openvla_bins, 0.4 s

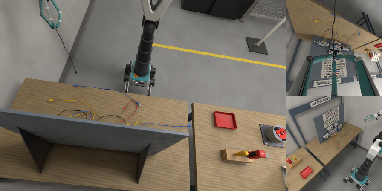R -500 -392 901, 22 95 23, 96 -16 -23, 14, tips 0 -12 201, 9 7 198, -14 8 200. Base. Camera 1964, 13 -44 -89

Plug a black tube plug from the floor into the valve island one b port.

110 102 83 127 124 112 0 128 128 128 128 128 128 128 128 128 128 128 128
